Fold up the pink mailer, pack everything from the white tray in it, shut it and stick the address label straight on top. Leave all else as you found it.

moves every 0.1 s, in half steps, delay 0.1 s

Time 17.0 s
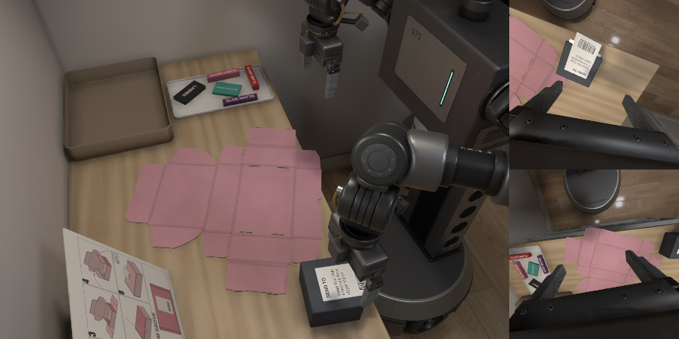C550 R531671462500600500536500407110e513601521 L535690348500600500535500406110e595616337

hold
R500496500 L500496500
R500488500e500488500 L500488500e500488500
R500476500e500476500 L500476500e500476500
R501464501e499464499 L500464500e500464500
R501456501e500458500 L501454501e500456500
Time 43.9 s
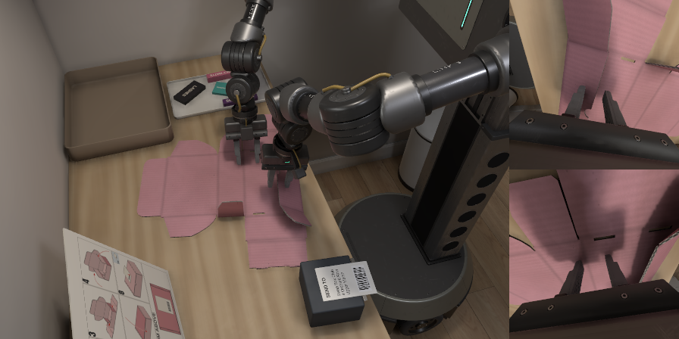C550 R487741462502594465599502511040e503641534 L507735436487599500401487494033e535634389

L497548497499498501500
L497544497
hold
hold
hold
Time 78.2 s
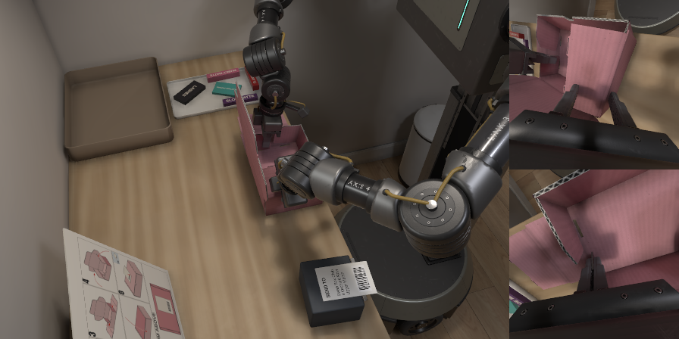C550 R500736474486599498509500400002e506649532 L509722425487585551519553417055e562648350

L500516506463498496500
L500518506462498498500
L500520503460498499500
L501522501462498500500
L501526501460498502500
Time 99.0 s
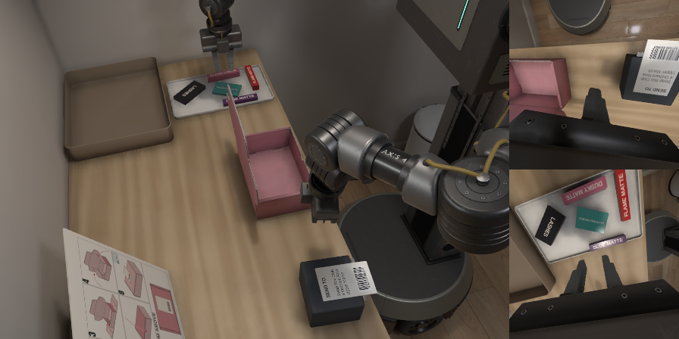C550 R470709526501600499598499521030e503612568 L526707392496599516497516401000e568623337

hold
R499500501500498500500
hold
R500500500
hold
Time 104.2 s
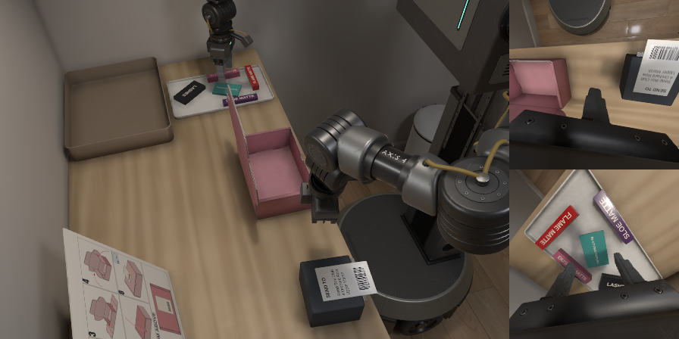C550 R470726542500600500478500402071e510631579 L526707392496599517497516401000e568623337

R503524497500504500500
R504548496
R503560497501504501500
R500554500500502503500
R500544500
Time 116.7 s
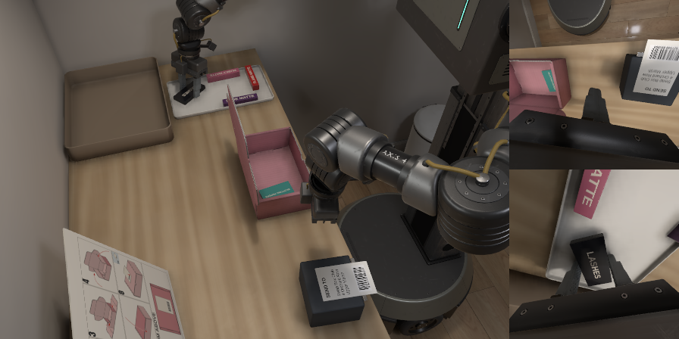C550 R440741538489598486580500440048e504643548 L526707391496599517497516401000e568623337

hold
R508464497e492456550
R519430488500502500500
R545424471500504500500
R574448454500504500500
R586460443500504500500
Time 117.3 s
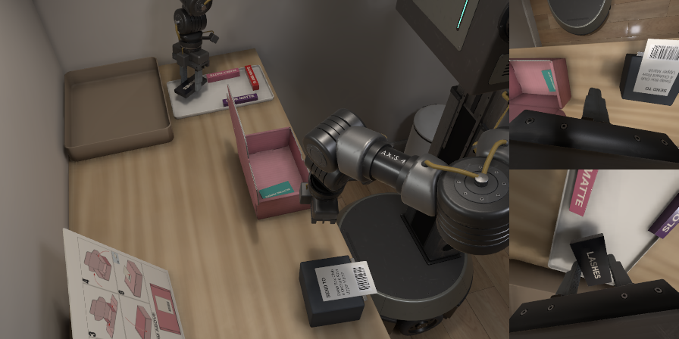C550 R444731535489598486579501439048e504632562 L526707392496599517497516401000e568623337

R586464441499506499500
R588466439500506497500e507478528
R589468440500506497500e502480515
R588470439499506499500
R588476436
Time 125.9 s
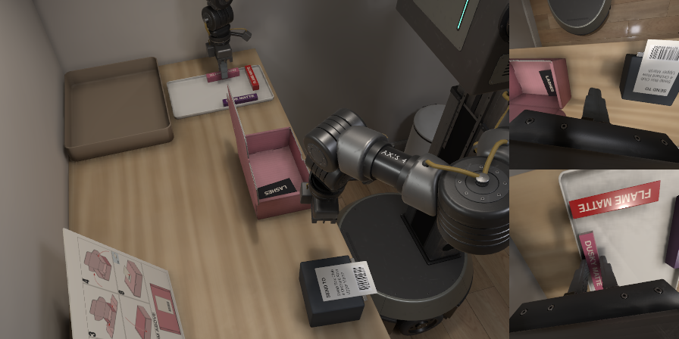C550 R466739558500600500529500404021e511632580 L526707392496599517497516401000e568623337

hold
R500500500500500500495
R500500500
R500500500500500500504
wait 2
R504462493
R508428480500498500500e501448520
R515428451500492500500
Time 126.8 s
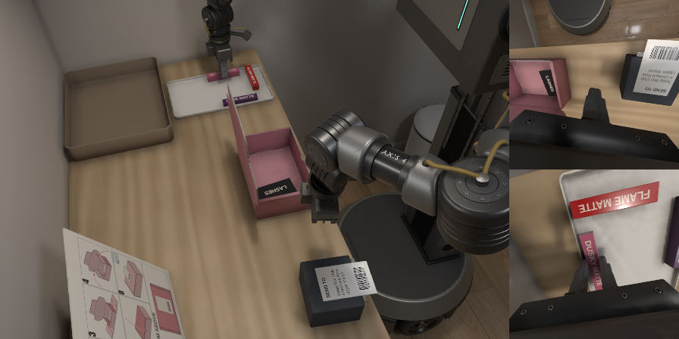C550 R467737558500600500529500404020e511631581 L526707392496599517497516401000e568623337

R526452421500488497500
R532466402500486497500
R529468399500484500500
R531470401500484500500e478484456
R532470402500484500500e476484449
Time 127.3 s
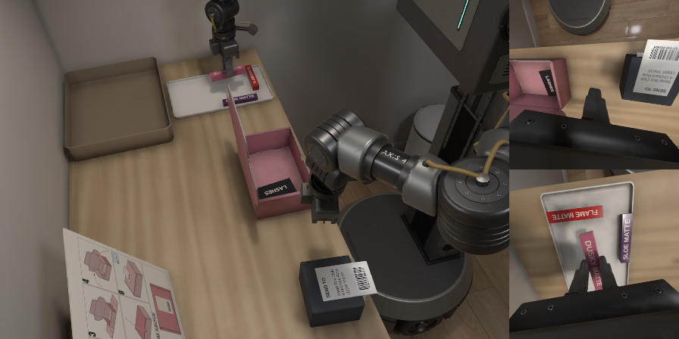C550 R473723539500600500539500408020e508623578 L526707391496599517497516401000e568623337

R532468402500484500500e478484447
R536472403499484499500e477488442
R544480404499482499500
R554490408500480500500
R561498412500478500500
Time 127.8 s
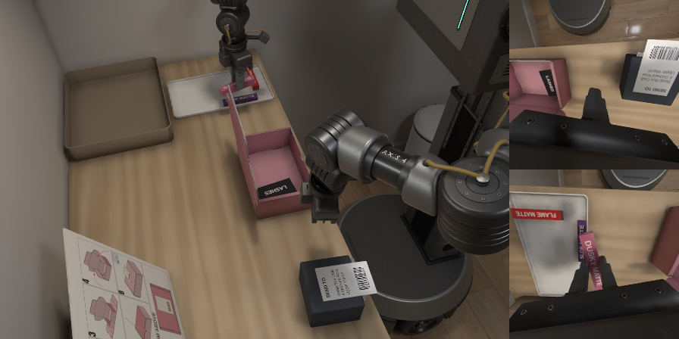C550 R482716514500600500552500414020e502619564 L526707391496599517497516401000e568623337

R561496412500478500500
R552498410500484500500
R542500406499490499500e490504416
R532500399500498497500e492500401
R522498396500504500500
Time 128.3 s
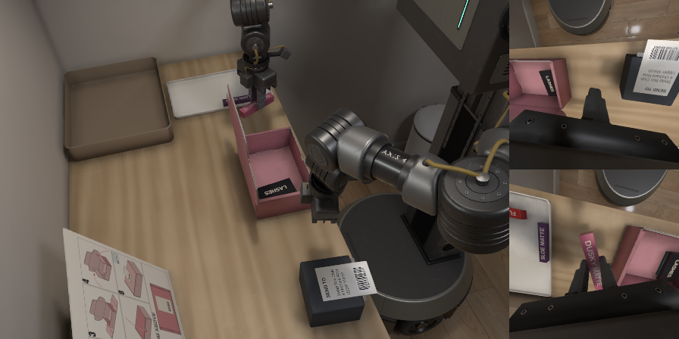C550 R496716491499600500564500423020e499622546 L526707392496599516497516401000e568623337

R519498393500506500500
R518498394500508500500
R518500394500508500500
R518502394499508501500
R517512407499510501500
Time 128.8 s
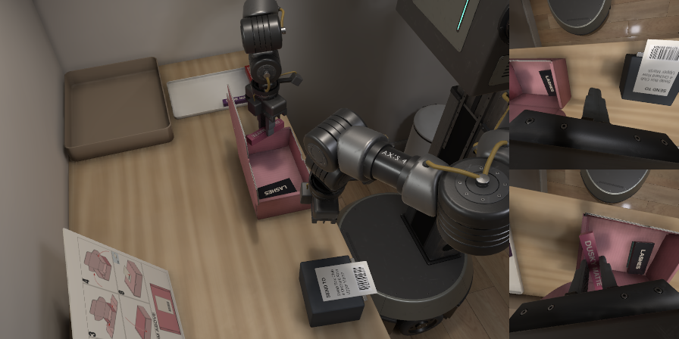C550 R501715464500600500560500420020e501623520 L526707391496599516497516401000e568624336

R515518424499512501500
R509518449499510501500
R506512470499506501500e514506467
Re505498486
hold
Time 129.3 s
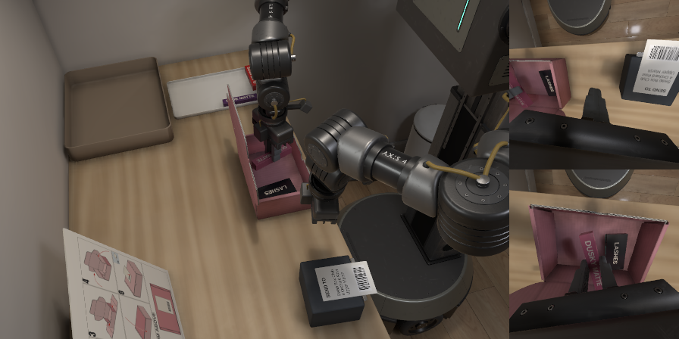C550 R504719447500600500554500416020e507627503 L526707391496599517497516401000e568623336

hold
hold
hold
hold
R500530500501510499500
R500560500501520499500
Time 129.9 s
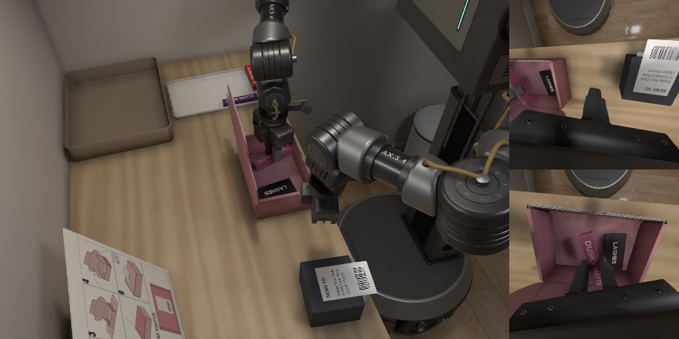C550 R504719447499600500553500415020e507627502 L526707391496599517497516401000e568623336

R501576501500524500500
R499572501499524501500
R499560501500518500500
R501544501500510500514
R501522501499504501509
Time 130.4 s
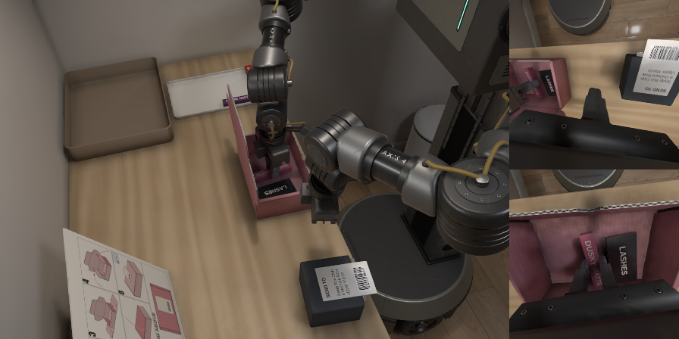C550 R504736447501600501537500407020e511639500 L526707391496599517497516401000e568623336

hold
R500500500
R500500500
hold
R500492500500498500500
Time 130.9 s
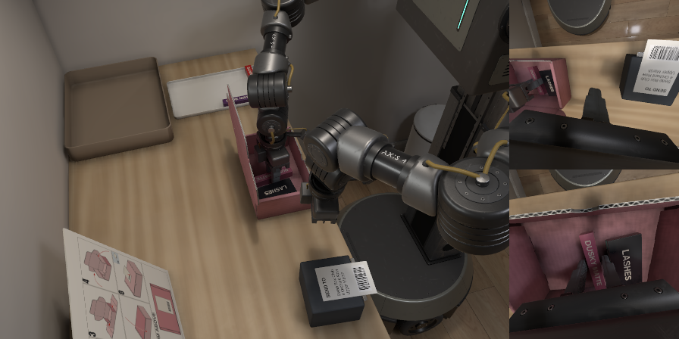C550 R504739447500600500535500407029e512641500 L526707391496599517497516401000e568623336

R500458500500492500500e487468505
R499420501500484500500e478442510
R497404506500474500500e474428514
R498414514501466499500
R492442541501468499500
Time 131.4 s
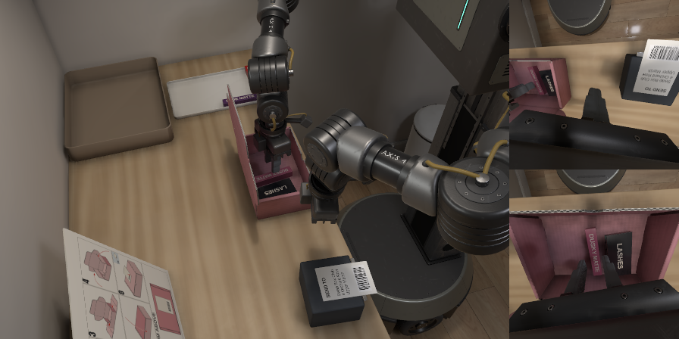C550 R504726447500600500545500411029e508632502 L526707391496599517497516401000e568623337

R486466571500472497500
R483488596499478499500
R484496607500482500500
R483500611500484500500e481488601
R484500610501484499503e486482601
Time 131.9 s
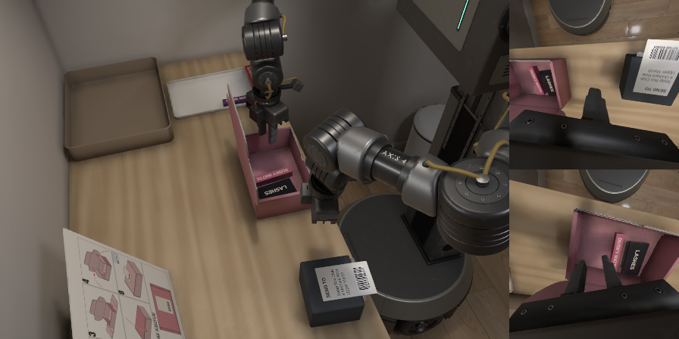C550 R501717465500600500565500424029e501625521 L526707392496599517497516401000e568623337

R483500608501484499500
R484500607501482499500
R488500603500478500500
R496500596500472500500
R503500586500466500500
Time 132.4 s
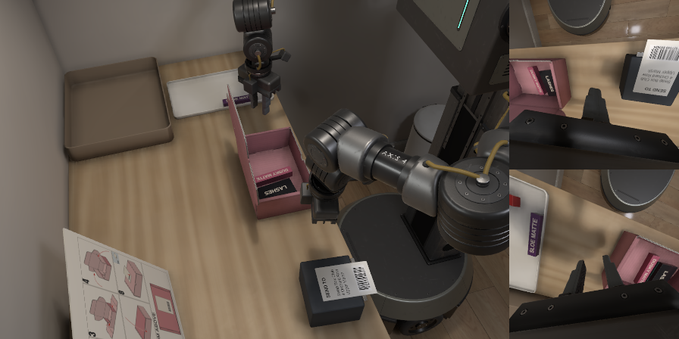C550 R496717493500600500576500435032e499621547 L526707391496599517497517401000e568623337

R505500580500464500500e512482570
R507502579500462500500e515484567
R505502580501462499500
R501504579500462494500
R497506578500464492500
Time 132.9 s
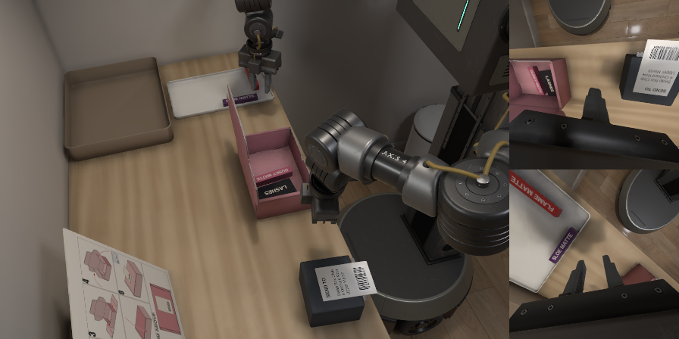C550 R497718514500600500593500463032e503618567 L526707391496599517497516401000e568624336

R491510578499466486500
R487512574501466482500
R485514573499466480500
R484514572499466480500
R484514574499468480500e502492504
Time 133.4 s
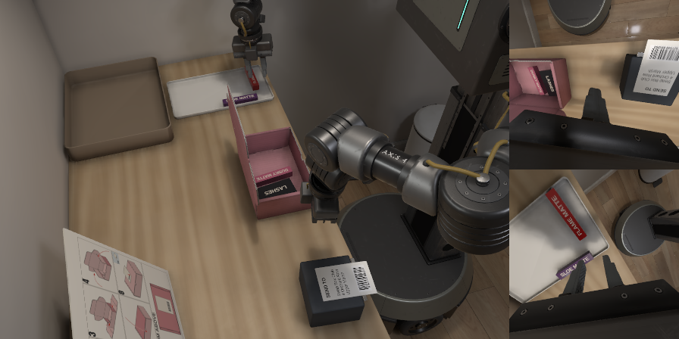C550 R495720533513599501599487493032e508618579 L526707392496599517497516401000e568624336

R485512573501468482500e497494494
R485510567502470483500
R487510559501472484500
R489506542499480489500
R493504526500488494500
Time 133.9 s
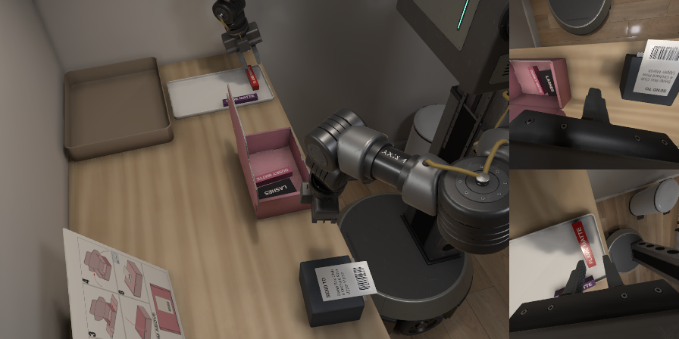C550 R491723551528596506594471520032e507618578 L526707392496599517497516401000e568623337

R498502511
hold
hold
hold
R500524497e497528494
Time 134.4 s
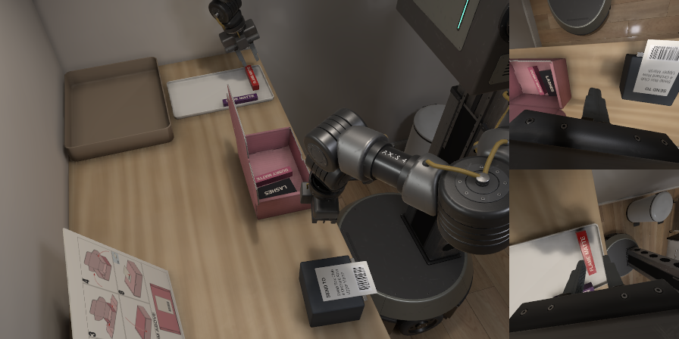C550 R490724555530595508592469525032e507618577 L526707392496599517497516401000e568623337

R500548497501502499500e499546486
R501560499
R499556499
R500544500
R501532501
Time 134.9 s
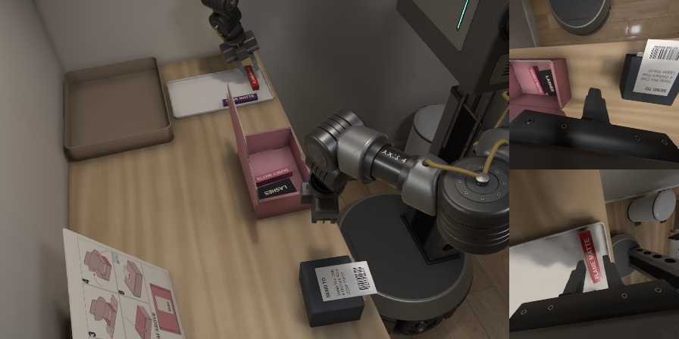C550 R490735554531595508592468524032e507627573 L526707392496599516497516401000e568623337

R501518501
hold
R500500500
R500498500500500500495
hold
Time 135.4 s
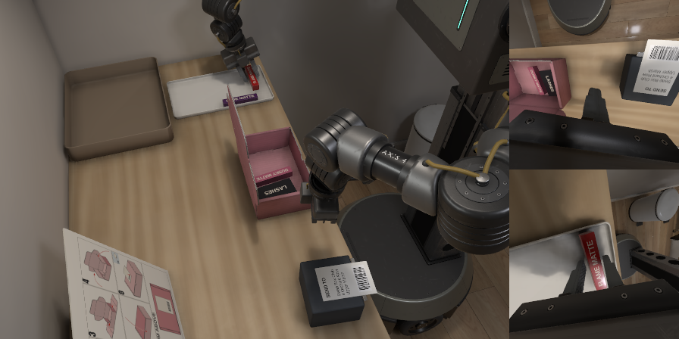C550 R490739554531595508592468524032e507630572 L526707392496599517497516401000e568623337

hold
R500500500500500500495
hold
R500500500500500500495
hold
R500500500500500500495
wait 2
R502468491500504503500
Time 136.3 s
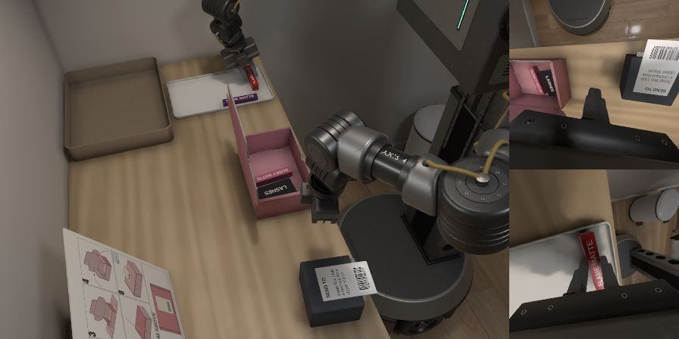C550 R490739554531595508592468524023e507630572 L526707392496599517497516401000e568623337

R506438478500510506500
R511436456499520513504
R517456437501528517500
R518470427499532518500
R515474424499532518500e499488501
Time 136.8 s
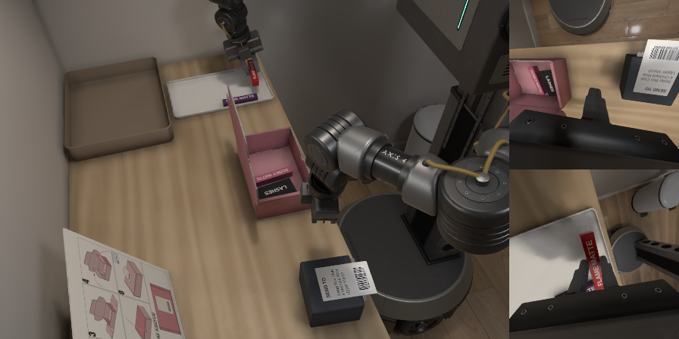C550 R492728546524597505596476512022e508624578 L526707392496599517497516401000e568623337

R516474426499532518500
R515472427501532520500
R518472427501534520500
R516474426499534518500
R511480426499534513500
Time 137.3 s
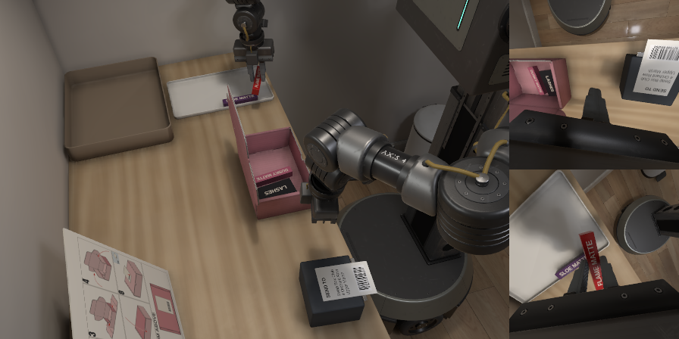C550 R496721527507600501598493483022e507622577 L526707392496599517497516401000e568623337

R502488423500536508500
R496496421500536503500e475500426
R495498420500536500500e478504423
R493498418500538500500e482510422
R496498418500538500500e486512423
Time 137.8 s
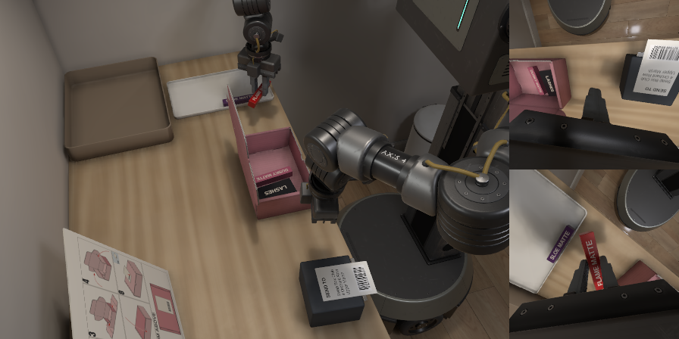C550 R497718507500600500588500453022e502622561 L526707392496599516497516401000e568624337

R499498412500534500500e489512417
R504498406500530500500e491506411
R511500399499526501500e494494397
R513500393499522501500e499492394
R515498392500522500500e506500392
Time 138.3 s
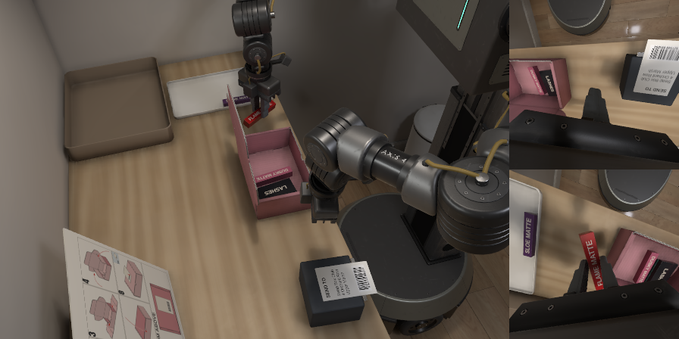C550 R497718485501600500571500430022e499624539 L526707392496599516497516401000e568623337

R516500396500522500500e512506397
R517510407499520501500e517518407
R513518426499518501500e519524425
R509518449500516500500e517522448
R506512470500510500500e511514467
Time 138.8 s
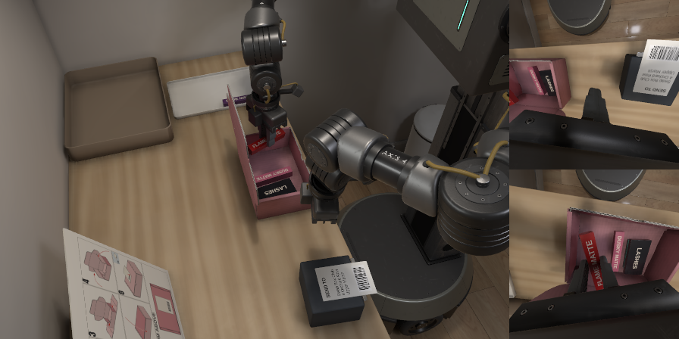C550 R501720460501600501557500418022e503626515 L526707391496599517497516401000e568623337

R501504487499504501500e504504487
hold
hold
R501500501
hold
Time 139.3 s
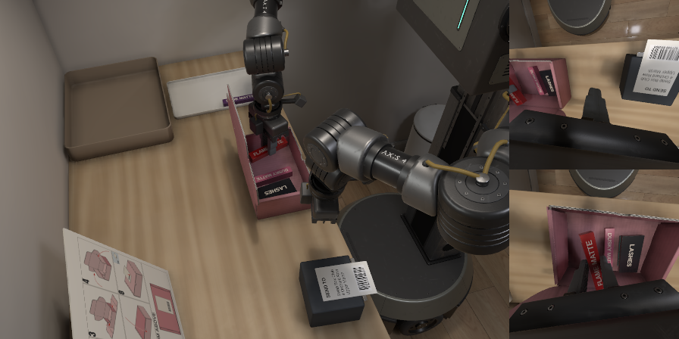C550 R502722456500600500553500415022e504628511 L526707392496599517497516401000e568623337

R501516501500506500500
R500546503500516500500
R501568501500522500500
R501576501500524500500
R501568501499520501500
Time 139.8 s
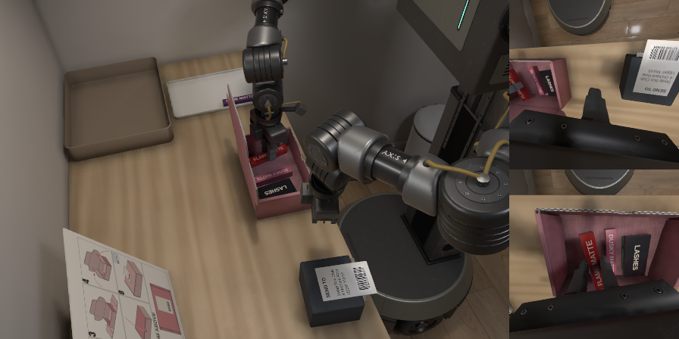C550 R502729456501600500545500411022e506634510 L526707391496599517497516401000e568623337

R501554501499512501500
R501534501500506500515
R501516499500502500511
hold
R499500499
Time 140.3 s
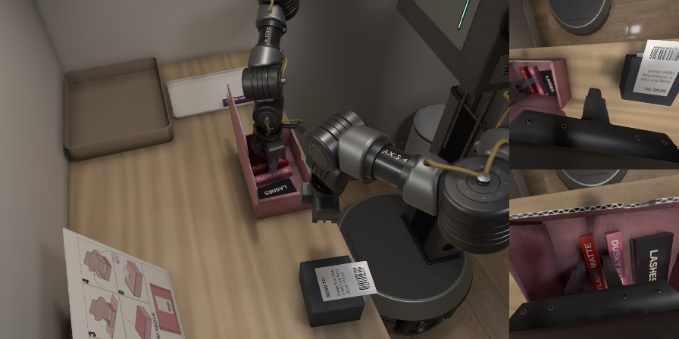C550 R502741456501600500536500407037e509643508 L526707392496599516497516401000e568623337

hold
hold
R500474500500496500500e492478503
R500434500500490500500e481450509
R497402503500480500500e474428517
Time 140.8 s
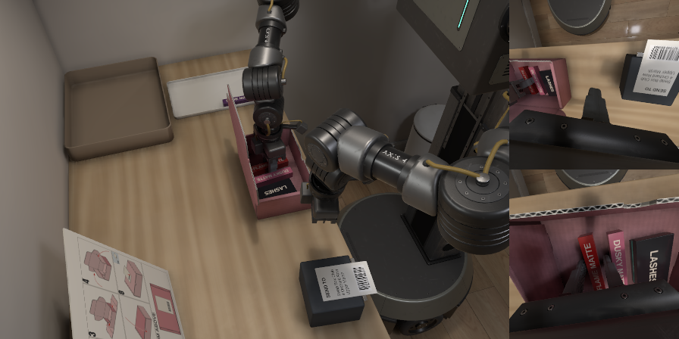C550 R502740456500600500537500407032e508642509 L526707392496599517497516401000e568623337

R497396506500470500500e475424518
R496414526500468500500
R491446557501472499500
R487474586501478499503
R484492601500486497500
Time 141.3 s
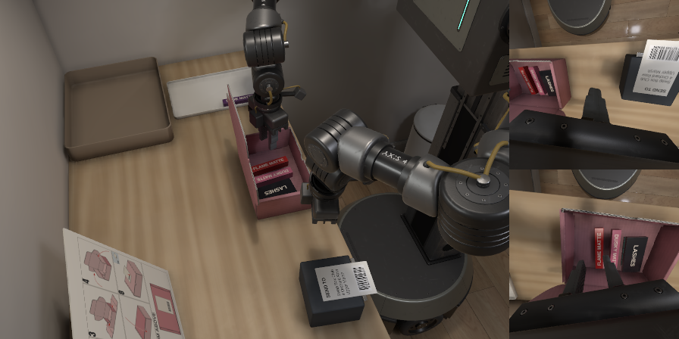C550 R501718461500600500556500417032e502626517 L526707391496599517497517401000e568624336

R484498610500490500500e488490605
R486500611500492500500e494486605
R483502608500496500500e499488602
R478508604501506499500
R469514599501518499500
